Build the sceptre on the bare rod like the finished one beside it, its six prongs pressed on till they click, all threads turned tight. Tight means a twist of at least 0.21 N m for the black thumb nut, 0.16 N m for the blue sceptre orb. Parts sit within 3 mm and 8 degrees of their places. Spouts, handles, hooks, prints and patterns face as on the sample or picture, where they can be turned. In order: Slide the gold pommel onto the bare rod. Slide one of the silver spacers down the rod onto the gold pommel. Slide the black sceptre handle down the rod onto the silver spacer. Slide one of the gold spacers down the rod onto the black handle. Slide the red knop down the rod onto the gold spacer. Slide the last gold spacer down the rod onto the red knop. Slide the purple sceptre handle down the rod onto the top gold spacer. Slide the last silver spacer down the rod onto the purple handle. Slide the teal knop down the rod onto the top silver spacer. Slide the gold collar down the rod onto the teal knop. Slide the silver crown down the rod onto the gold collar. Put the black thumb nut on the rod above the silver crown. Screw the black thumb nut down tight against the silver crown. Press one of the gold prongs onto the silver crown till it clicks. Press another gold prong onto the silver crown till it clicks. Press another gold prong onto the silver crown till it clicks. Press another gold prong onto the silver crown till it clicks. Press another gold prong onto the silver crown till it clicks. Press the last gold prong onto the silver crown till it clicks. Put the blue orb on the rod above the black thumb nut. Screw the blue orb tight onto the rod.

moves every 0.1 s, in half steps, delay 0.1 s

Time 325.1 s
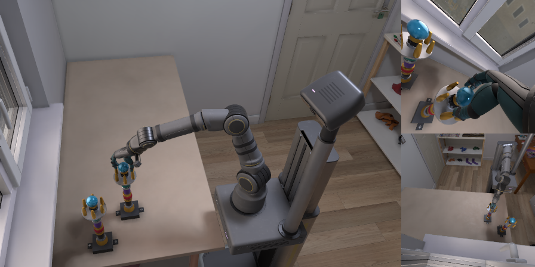C545 R438789487502600500402502520049t513508605i520570605m505570606e539723490

R497490503496352505500
R497490503495352502500t500503500i500497500m500497500
R498492504495352502500t500505500i500495500m500495500
R498498504496358500500m500495500
R500504504497394501500t500505500i500495500m501494500
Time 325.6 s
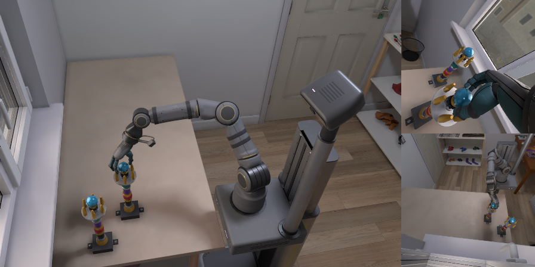C545 R438787487500600501429501429045t513510605i520568605m505568606e532739515

R501506503498438499500t500504500i500495500m501494500
Rt500504500i500495500m500494500
R502500501500500500500t500501500i500499500m500499500e498506504
R500500500500542500500t500507499i500497499m500496498e539474516
R500500500500588500500t501513497i499494498m500493497
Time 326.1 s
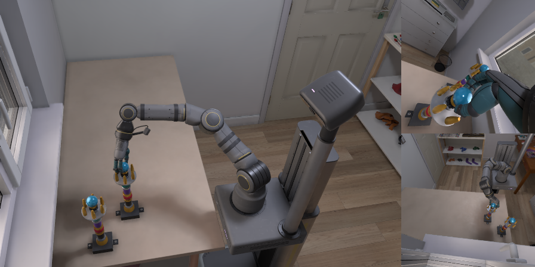C545 R438788487500600499468499405036t513514605i520563606m505562606e521750515

R502498501501624498500t501517496i499492498m500491497
R503500499500642500500m500492498
R501502498500648500500t502517497i499492499m500491498
R501504498500650500500t503516497
R501502498500650500500
